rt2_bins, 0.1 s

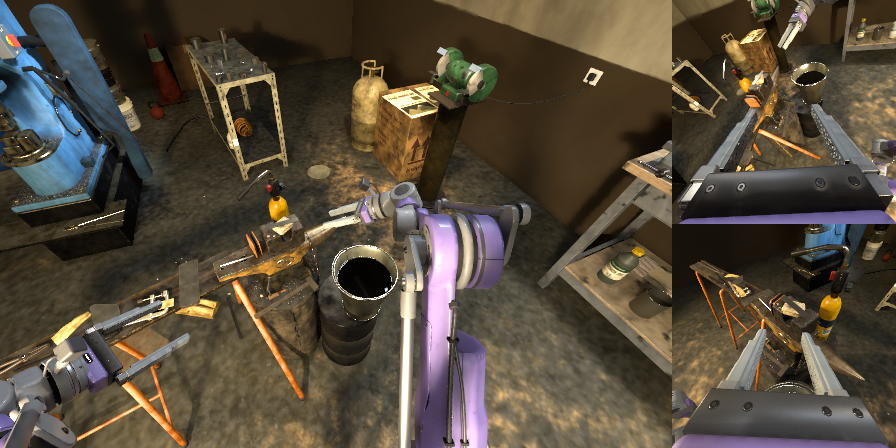R 607 -251 375, 48 73 -49, 78 -61 -14, 52. L 375 173 482, 48 -75 -46, -87 -44 -20, 80. Camera 30 -31 1024, 62 -26 -74, -38 -92 0

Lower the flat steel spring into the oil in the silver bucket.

0 141 132 124 124 123 143 102 128 128 128 128 128 128 0
